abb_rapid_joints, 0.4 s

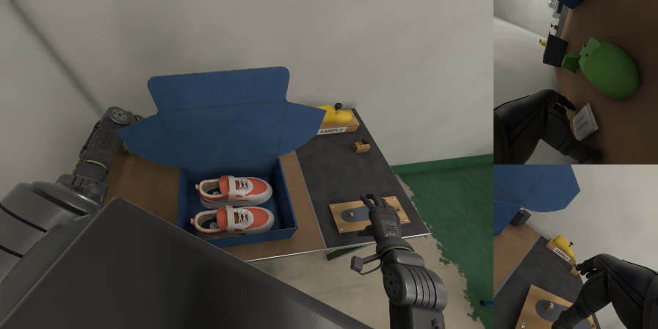R joints -25 19 -5 133 13 -41 2, 409 -174 103, 44 12 -89, 86 23 46, 81, tips 13 -10 103, 18 89 104, 3 90 105, -11 90 102, -24 88 86. L joints 5 44 16 60 81 -60 -109, 467 558 13, 38 27 -88, -59 81 0, 48, tips 13 2 105, 13 -81 105, 5 -37 62, -8 -34 56, -18 -33 50. Torso joints 763. Base. Head 25 57. Camera 114 31 639, 49 23 -84, 43 -90 0
T_ROB_R: MoveAbsJ [-25.2,18.6,-4.8,133.3,13.1,-40.9,2.3], vmax, fine, tool0;
T_ROB_R: g_MoveTo 80.6;
T_ROB_R: Set_thumb [12.6,-10.4,103.3];
T_ROB_R: Set_index [17.7,89.0,104.3];
T_ROB_R: Set_middle [3.3,89.6,105.3];
T_ROB_R: Set_ring [-10.5,89.9,102.2];
T_ROB_R: Set_little [-23.6,87.9,85.7];
T_ROB_L: MoveAbsJ [4.9,43.9,16.2,60.5,81.3,-60.1,-108.6], vmax, fine, tool0;
T_ROB_L: g_MoveTo 47.9;
T_ROB_L: Set_thumb [12.5,1.9,104.9];
T_ROB_L: Set_index [13.1,-80.6,105.5];
T_ROB_L: Set_middle [5.1,-36.5,62.5];
T_ROB_L: Set_ring [-8.4,-33.8,55.9];
T_ROB_L: Set_little [-17.6,-32.9,50.1];
Set_torso [763.1];
Set_base [0.0,0.0,0.0];
Set_head [25.2,57.4];

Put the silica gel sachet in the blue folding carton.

T_ROB_R: MoveAbsJ [-25.2,18.6,-4.8,133.3,13.0,-41.0,2.3], vmax, fine, tool0;
T_ROB_R: Set_thumb [12.5,-10.3,103.3];
T_ROB_L: MoveAbsJ [5.4,43.7,15.9,59.6,81.3,-59.8,-109.3], vmax, fine, tool0;
T_ROB_L: g_MoveTo 37.3;
T_ROB_L: Set_thumb [12.7,-6.4,104.8];
T_ROB_L: Set_index [12.5,-70.7,105.4];
T_ROB_L: Set_middle [5.1,-36.5,62.9];
T_ROB_L: Set_ring [-7.8,-33.4,55.8];
T_ROB_L: Set_little [-17.4,-32.9,49.6];
Set_base [0.1,0.2,0.0];
